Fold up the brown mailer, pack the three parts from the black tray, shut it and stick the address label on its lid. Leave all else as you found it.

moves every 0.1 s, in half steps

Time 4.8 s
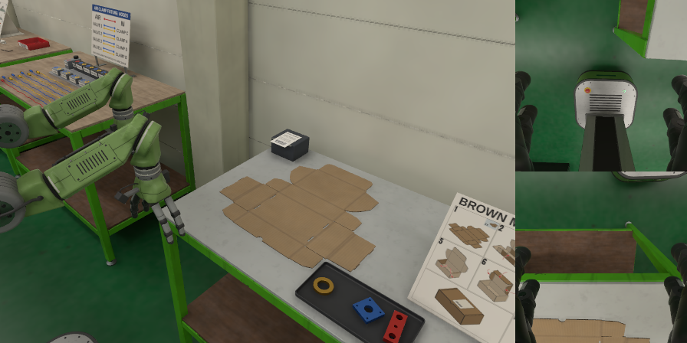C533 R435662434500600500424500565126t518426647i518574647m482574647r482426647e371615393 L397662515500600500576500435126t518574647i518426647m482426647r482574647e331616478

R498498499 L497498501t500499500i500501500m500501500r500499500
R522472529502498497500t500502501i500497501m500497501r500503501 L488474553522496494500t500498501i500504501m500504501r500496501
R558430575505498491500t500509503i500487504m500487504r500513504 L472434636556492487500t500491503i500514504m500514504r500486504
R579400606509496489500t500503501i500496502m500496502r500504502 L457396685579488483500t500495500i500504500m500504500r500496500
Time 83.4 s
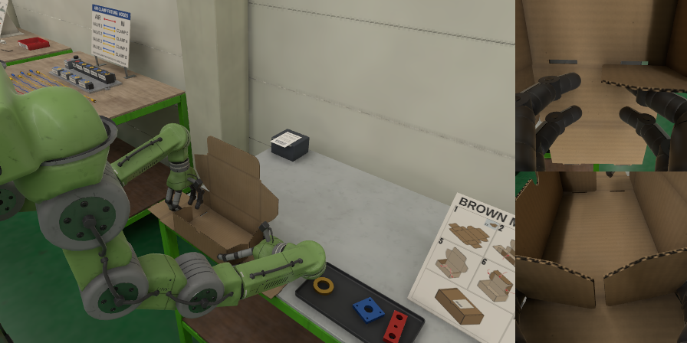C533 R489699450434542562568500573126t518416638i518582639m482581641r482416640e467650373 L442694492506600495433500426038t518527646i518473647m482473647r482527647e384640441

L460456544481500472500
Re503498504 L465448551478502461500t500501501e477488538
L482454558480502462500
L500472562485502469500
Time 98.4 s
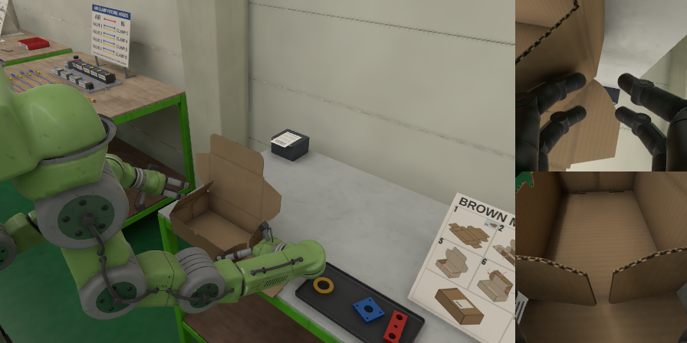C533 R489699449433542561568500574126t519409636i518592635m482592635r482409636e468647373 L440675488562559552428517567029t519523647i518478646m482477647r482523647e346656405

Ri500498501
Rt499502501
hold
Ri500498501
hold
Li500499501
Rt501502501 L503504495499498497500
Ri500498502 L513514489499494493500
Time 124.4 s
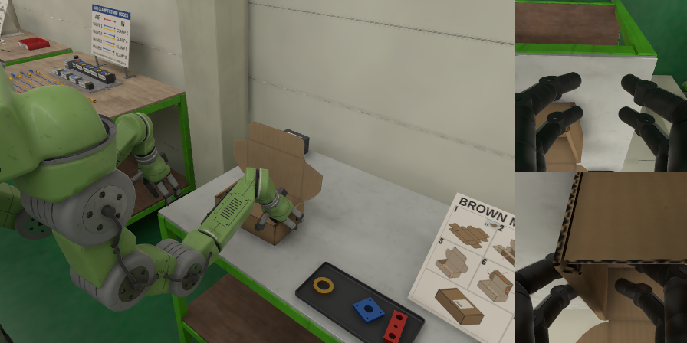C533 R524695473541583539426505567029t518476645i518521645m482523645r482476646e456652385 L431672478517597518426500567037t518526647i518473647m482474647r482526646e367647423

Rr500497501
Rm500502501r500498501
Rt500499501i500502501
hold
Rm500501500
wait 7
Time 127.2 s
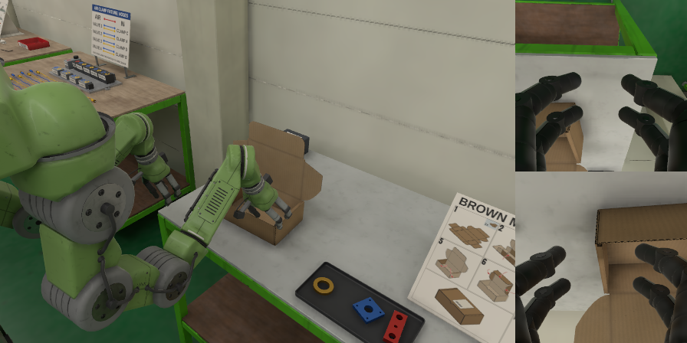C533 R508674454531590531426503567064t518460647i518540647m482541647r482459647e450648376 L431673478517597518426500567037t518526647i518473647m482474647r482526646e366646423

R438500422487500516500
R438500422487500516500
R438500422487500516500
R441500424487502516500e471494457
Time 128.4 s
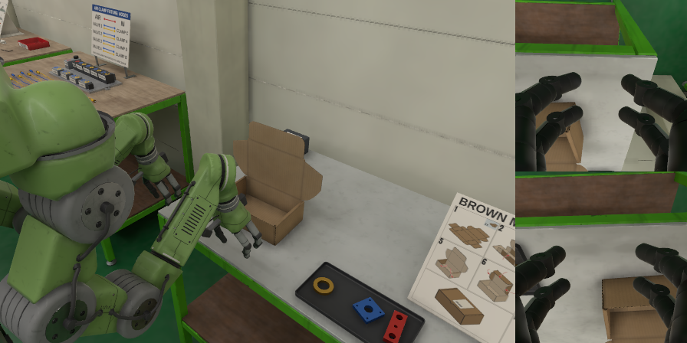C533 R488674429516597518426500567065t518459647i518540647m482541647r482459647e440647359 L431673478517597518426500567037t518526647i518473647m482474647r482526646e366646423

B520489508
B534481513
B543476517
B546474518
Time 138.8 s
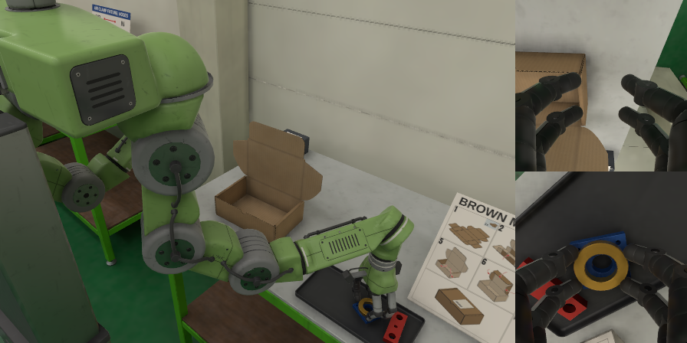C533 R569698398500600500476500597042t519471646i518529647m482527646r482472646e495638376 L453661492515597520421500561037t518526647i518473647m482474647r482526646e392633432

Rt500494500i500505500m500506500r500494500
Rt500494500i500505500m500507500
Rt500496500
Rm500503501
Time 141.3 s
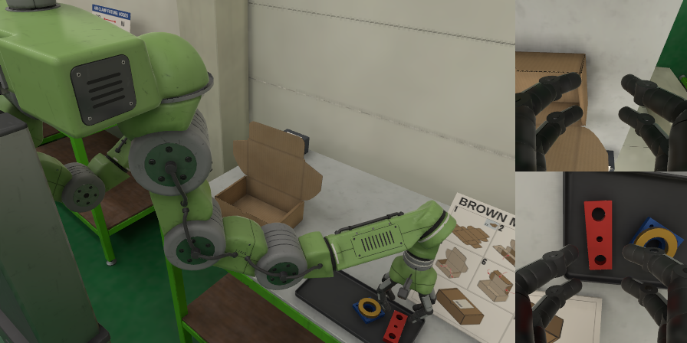C533 R584688389500600500417500556040t519472647i518528647m482528647r482472646e508633375 L453661492515597520421500561037t518526647i518473647m482474647r482526646e392633432

R485530479498498499500
R483544472
R481548474
R488542482
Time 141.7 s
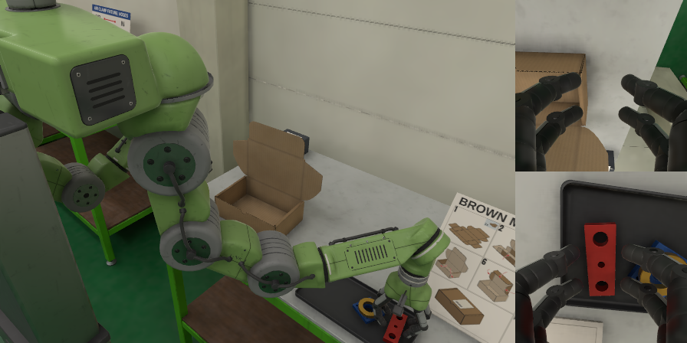C533 R581695384500600500416500555038t519473647i518527647m482528647r482473646e504637373 L453661492515597520421500561037t518526647i518473647m482474647r482526646e392633432

R495528492
R498514499
hold
hold
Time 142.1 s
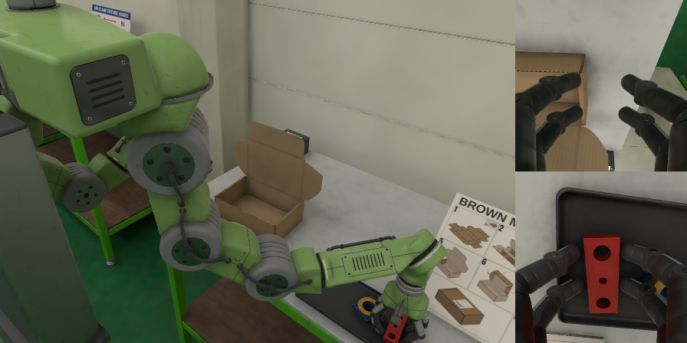C533 R580701383500600500417500555038t519473647i518527647m482527646r482473646e504638373 L453661492515597520421500561037t518526647i518473647m482474647r482526646e392633432

Rm500501500
Rt500503500i500497500m500498500r500502500
Rt500505500i500495500m500495500r500504500
Rt500505500i500495500r500504500
Rt500505500i500495500m500495500r500504500
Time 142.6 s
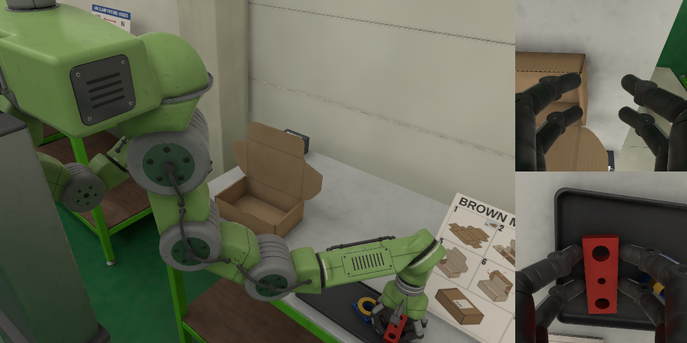C533 R580701383500600500417500555032t519476647i518524647m482524646r482475646e504638373 L453661492515597520421500561037t518526647i518473647m482474647r482526646e392633432

Rt500501500i500495500m500496500r500504500
Ri500499500m500501500r500504500
Rt499506498i500493498m500493498r500506498
Rt500512496i500485495m500486495r500513495
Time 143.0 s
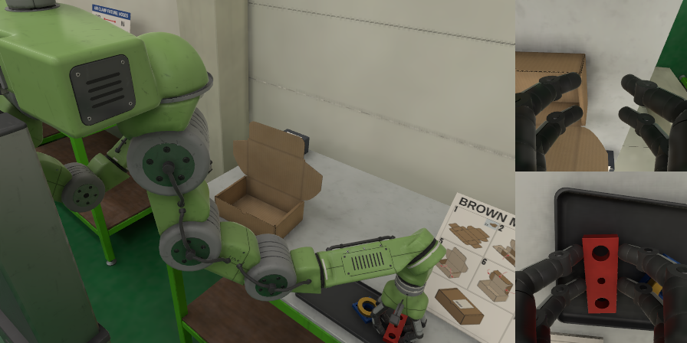C533 R580701383500600500417500555029t519478647i518523647m482523647r482478647e504638373 L453661492515597520421500561037t518526647i518473647m482474647r482526646e392633432

Rt500516494i500479492m500478492r500519493
Ri500479492
Rt500514495m500480493
hold
R498494499
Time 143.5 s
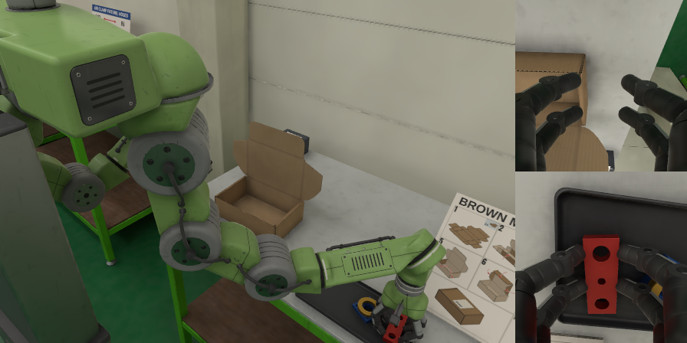C533 R580701383500600500416500555026t519479646i518522646m482521646r482479646e504638373 L453661492515597520421500561037t518526647i518473647m482474647r482526646e392633432

R497474501
R494452506501502498500
R485456512501512498500
R476472518500524500500
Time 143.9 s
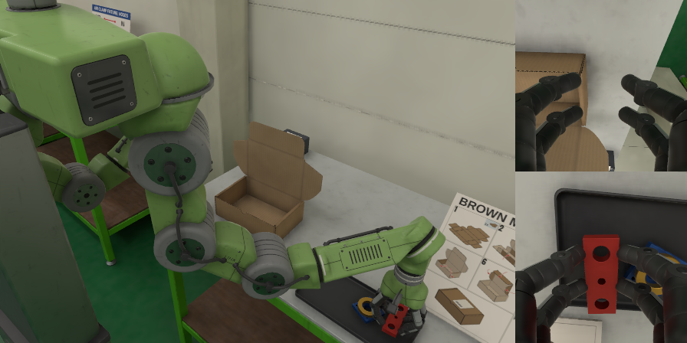C533 R578694384501600500420501560026t519479646i518522646m482521646r482479646e502637373 L453661492515597520421500561037t518526647i518473647m482474647r482526646e392633432

R472482525499530502500
R470488528502532501500
R470490528502534501500
R470490528500534500500
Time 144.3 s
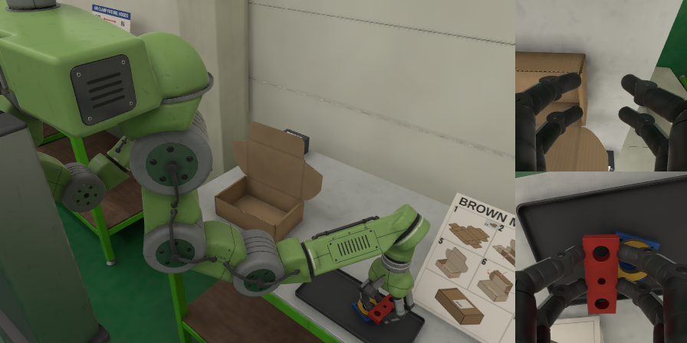C533 R572691391501600500437501578026t519479646i518522646m482521646r482479646e498637375 L453661492515597520421500561037t518526647i518473647m482474647r482526646e392633432

R470490528500532500500
R469492525502532501500
R474492521502526501500
R482492517500520500500
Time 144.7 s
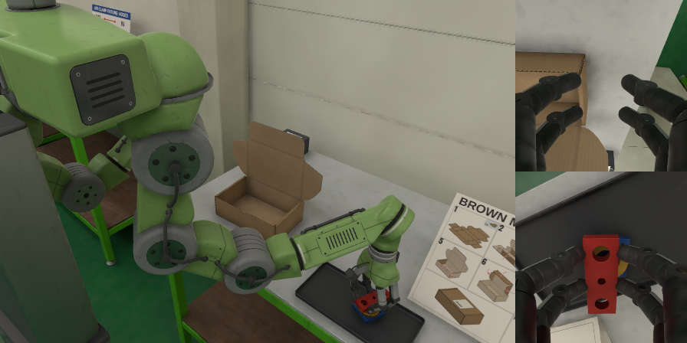C533 R567690396501600500455501590026t519479646i518522646m482521646r482479646e493636375 L453661492515597520421500561037t518526647i518473647m482474647r482526646e392633432

R490494508
Re504508501
R497500501502500501500
hold
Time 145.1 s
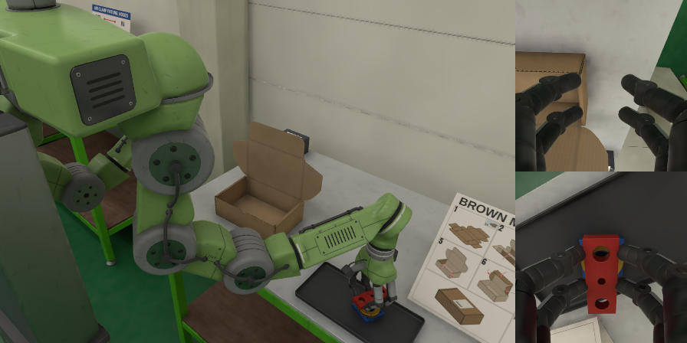C533 R566689397500600500458500591026t519479646i518522646m482521646r482479646e492637376 L453661492515597520421500561037t518526647i518473647m482474647r482526646e392633432

R498502499
R498518499
R498532499
R498528499
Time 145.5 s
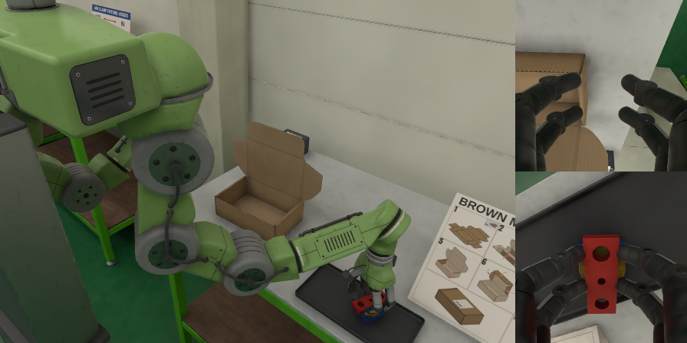C533 R566693397500600500458500591026t519479646i518522646m482521646r482479646e492638376 L453661492515597520421500561037t518526647i518473647m482474647r482526646e392634432

R498516499t500510497i500485495m500485495r500514496
R497506501t500503499i500495499m500495499r500505499
Rt500499500i500501500m500501500r500499500
Rt500499500r500499500
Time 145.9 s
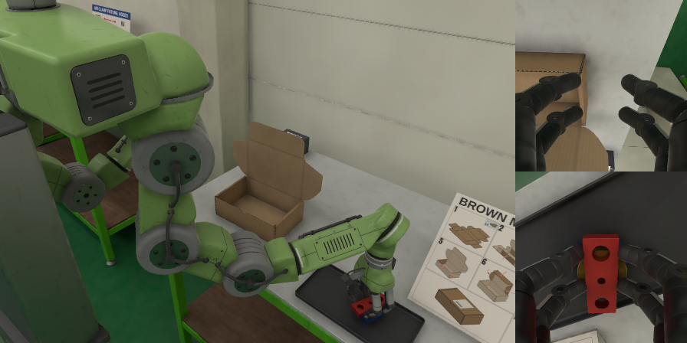C533 R566696397500600500458500591028t519478647i518523647m482522647r482478646e492639376 L453661492515597520421500561037t518526647i518473647m482474647r482526646e392633432

R497498498t500499500i500502500m500502500r500498500
Rt500498500i500502500m500502500r500498500
Rt500496500i500504500m500503500r500497500
Ri500503500r500498500
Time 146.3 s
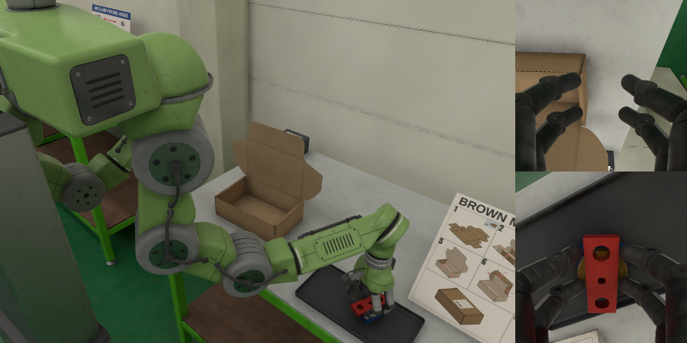C533 R566696397500600500458500591035t519475647i518526647m482525647r482475646e492639375 L453661492515597520421500561037t518526647i518473647m482474647r482526646e392633432

Rm500502500r500498500
hold
Rt500499500m500501500r500499500
Rr500499500
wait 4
R508458505t500495500i500505500m500506500r500494500
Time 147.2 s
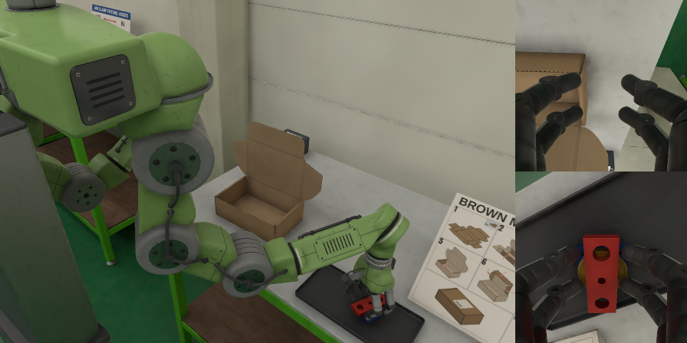C533 R566696397500600500458500591039t519472647i518527647m482527647r482473646e492639375 L453661492515597520421500561037t518526647i518473647m482474647r482526646e392633432

R518424509t500489500i500511500m500511500r500489500
R513440506t500488500i500512500m500513500r500488500
Ri500509500m500509500r500491500
hold
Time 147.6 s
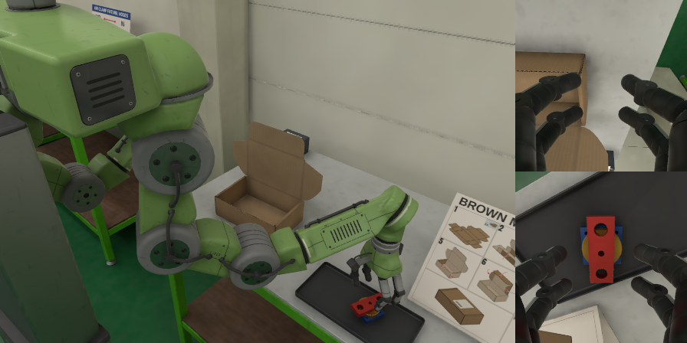C533 R569685398500600500458500591061t519461647i518538647m482539647r482462647e495634377 L453661492515597520421500561037t518526647i518473647m482474647r482526646e392634432

R500498500
R500502500
R497518501
R497538501
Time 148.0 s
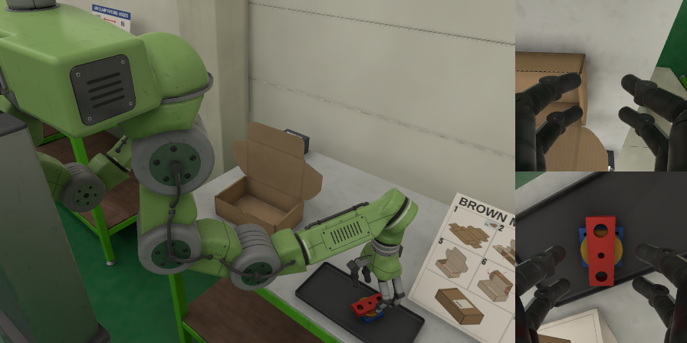C533 R569688398500600500458500591064t519460647i518540647m482540647r482460647e495635377 L453661492515597520421500561037t518526647i518473647m482474647r482526646e392633432

R497552501
R497558501
R497550501
R498532499
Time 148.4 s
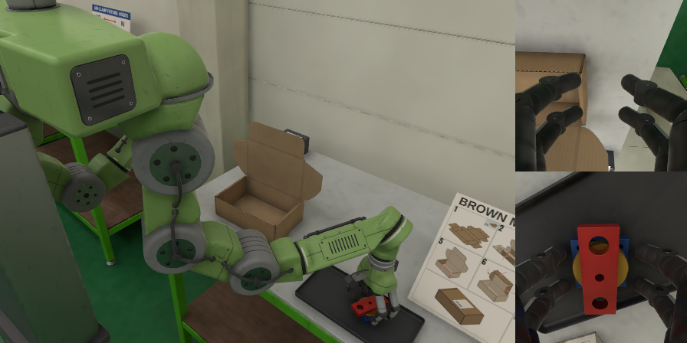C533 R569700398500600500458500591064t519460647i518540647m482540647r482460647e495638377 L453661492515597520421500561037t518526647i518473647m482474647r482526646e392634432

R498514499
hold
hold
Rt500503500i500497500m500497500r500503500
Rt500505500i500495500m500495500r500505500
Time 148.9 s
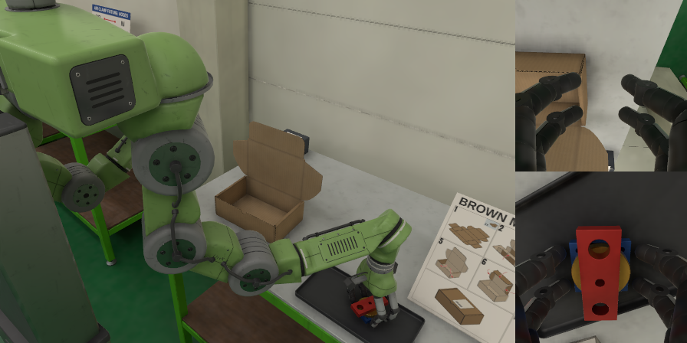C533 R569701398500600500458500591063t519460647i518540647m482540647r482460647e495639376 L453661492515597520421500561037t518526647i518473647m482474647r482526646e392633432

hold
Rt500505500i500495500m500495500r500505500
Rt500505500i500495500m500495500r500505500
Rt500501500i500499500m500499500r500501500
Rt500505499i500492499m500492499r500508499
Rt500511498i500484497m500484497r500515497
Rt500515497i500479495m500478495r500521495
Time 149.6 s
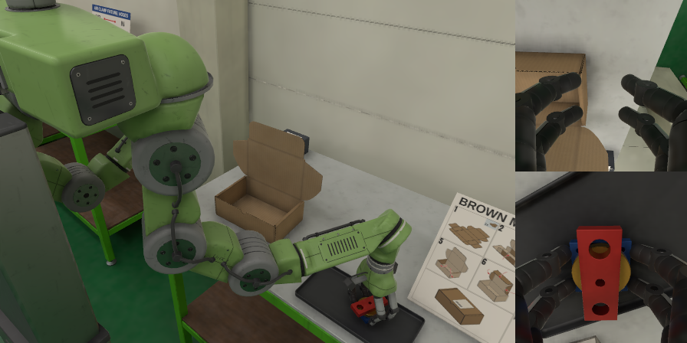C533 R569701398500600500458500591051t519467647i518533646m482533647r482466646e495639376 L453661492515597520421500561037t518526647i518473647m482474647r482526646e392633432

hold
Rt500514496m500480495
hold
R497494501
R497472501
R499444502e503492502 Le500498500
R495428508e506486506
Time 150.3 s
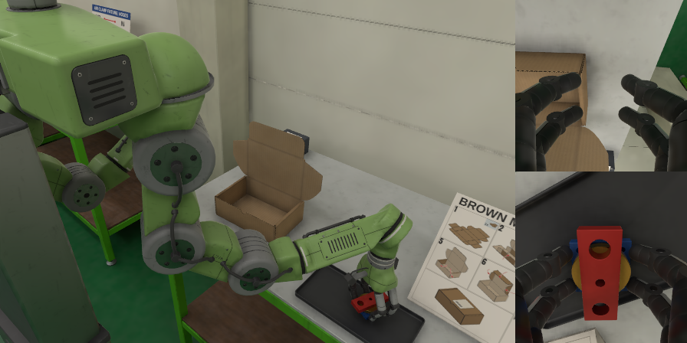C533 R569696399500600500458500591050t519467646i518533646m482533647r482467646e494638377 L453661492515597520421500561037t518526647i518473647m482474647r482526646e392633432

R487426523500498500500e505482510
R477442547500492500500
R467464572499488502500
R463474583499488502500
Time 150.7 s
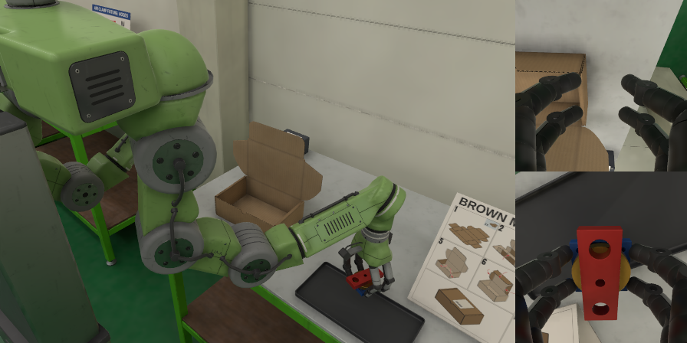C533 R564684408500600500454500589050t519467646i518533646m482533647r482467646e494635379 L453661492515597520421500561037t518526647i518473647m482474647r482526646e392633432

R461474585500488500500
R458476583500486500500
R456476581502486501500
R453478579502486501500
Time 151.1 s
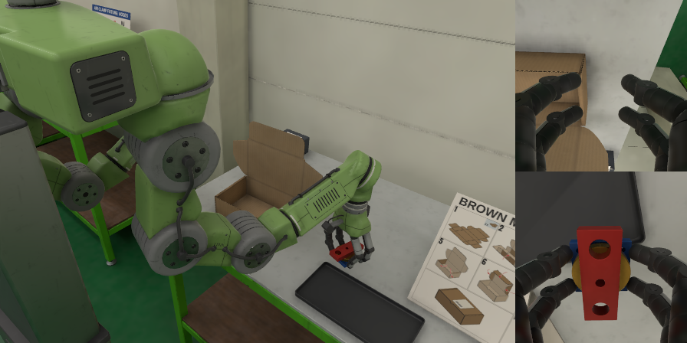C533 R556680427501600499445501584050t519467646i518533646m482533647r482467646e492632385 L453661492515597520421500561037t518526647i518473647m482474647r482526646e392633432

R450480577502486501500
R445482574502486501500
R441486572502488501500
R438488569500488500500
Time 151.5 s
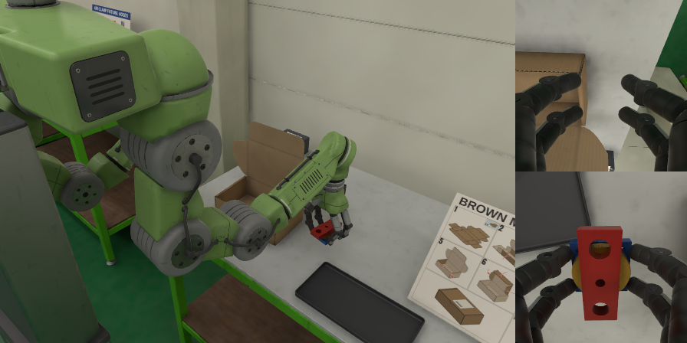C533 R545676443500600500437501578050t519467646i518533646m482533647r482467646e490630391 L453661492515597520421500561037t518526647i518473647m482474647r482526646e392633432

R436488568500486500500
R435490567502486501500
R435490567502486501500
R436492566502488501500
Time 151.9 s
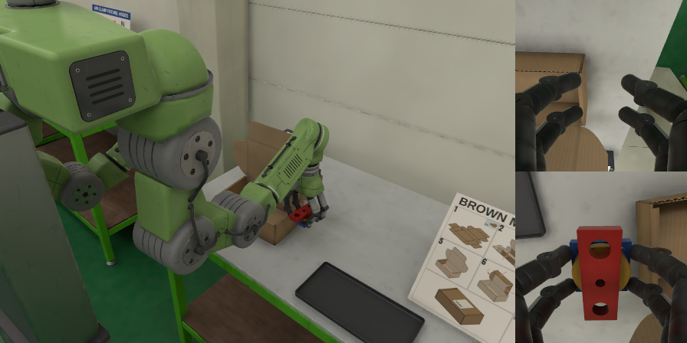C533 R531675459501600499429501571050t519467646i518533646m482533647r482467646e487628397 L453661492515597520421500561037t518526647i518473647m482474647r482526646e392633432

R436494566502490501500e487496535
R436498566502492501500e488496537
R433498566502492501500e488494540 Le502500501
R434498564502492501500
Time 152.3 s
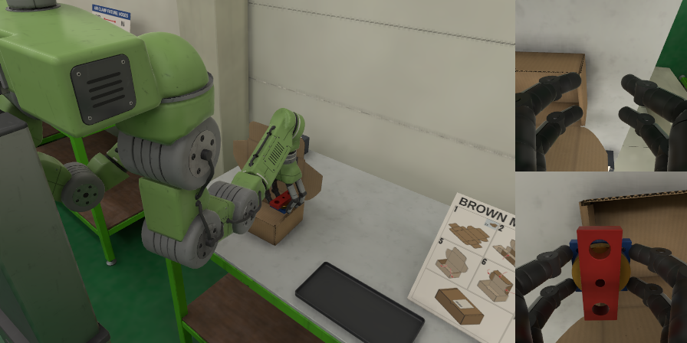C533 R517675474500600499425501566050t519467646i518533646m482533647r482467646e484627405 L453661492515597520421500561037t518526647i518473647m482474647r482526646e392633432

R436498561500492500500
R447498552500494500500
R460498539502496501500
R478496519
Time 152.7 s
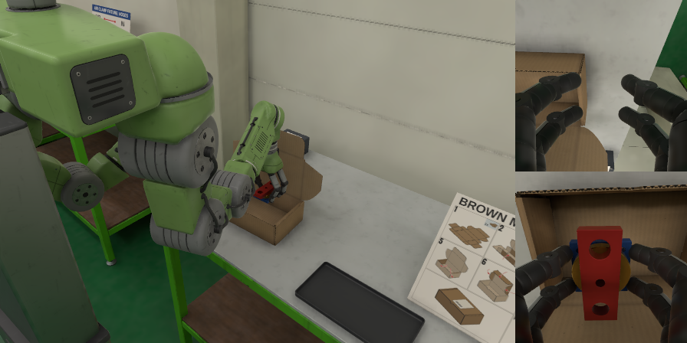C533 R506675485500600499422501562050t519467646i518533646m482533647r482467646e482624413 L452661492515597520421500561037t518526647i518473647m482474647r482526646e392633432

R492496505
hold
hold
hold
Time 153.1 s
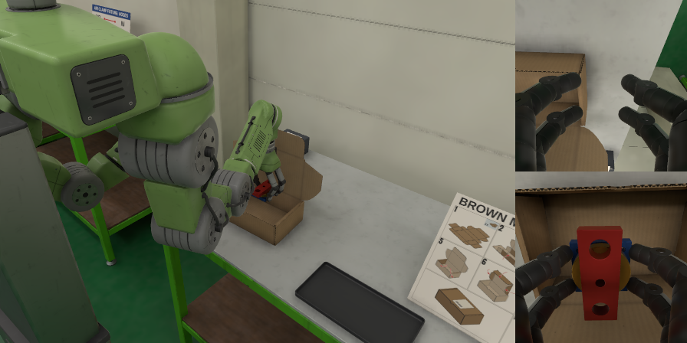C533 R505675486500600500422500562050t519467646i518533646m482533647r482467646e481624414 L452661492515597520421500561037t518526647i518473647m482474647r482526646e392633432

hold
R499536504
R501572510
R500584507
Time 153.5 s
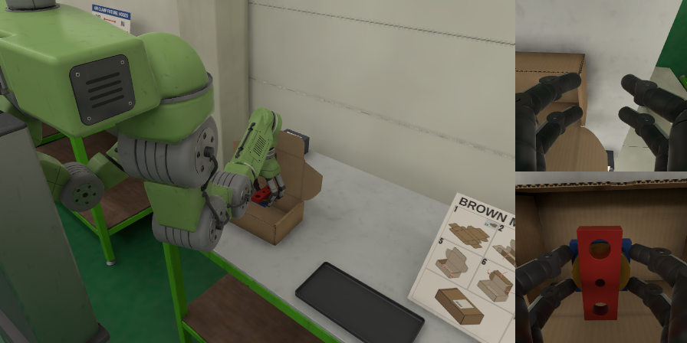C533 R505683487500600499422500562050t519467646i518533646m482533647r482467646e482626415 L452661492515597520421500561037t518526647i518473647m482474647r482526646e392633432

R499574502
R497562498
R499548497
R499534497
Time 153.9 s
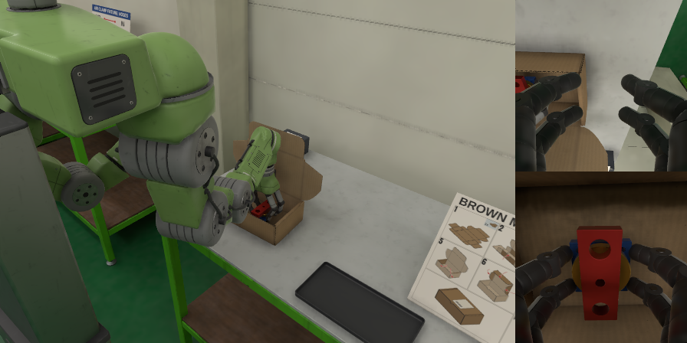C533 R505698488500600499422500562050t519467646i518533646m482533647r482467646e482630415 L452661492515597520421500561037t518526647i518473647m482474647r482526646e392633432

R499526497t500510498i500485497m500485497r500515497
R498514499t500503499i500495499m500495499r500505499
Rt500499500i500501500m500501500r500499500
R499500497t500499500r500499500
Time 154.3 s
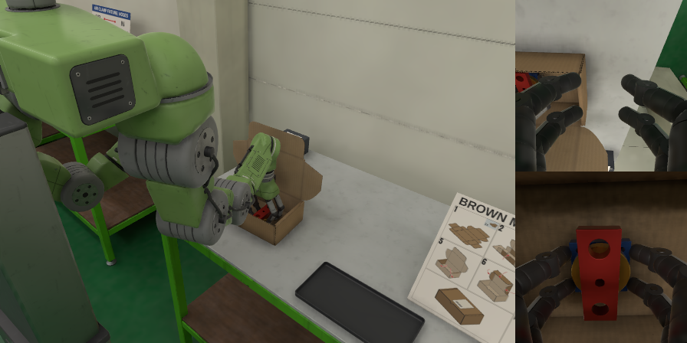C533 R505701488500600500422500562053t519465646i518535646m482534646r482465646e482631415 L452661492515597520421500561037t518526647i518473647m482474647r482526646e392633432

Rt500499500i500502500m500502500r500499500
Rt500498500i500502500m500502500r500498500
Rt500495500i500506500m500506500r500495500
Ri500506500m500507500r500494500
Ri500506500m500507500r500494500
Ri500505500m500506500r500495500
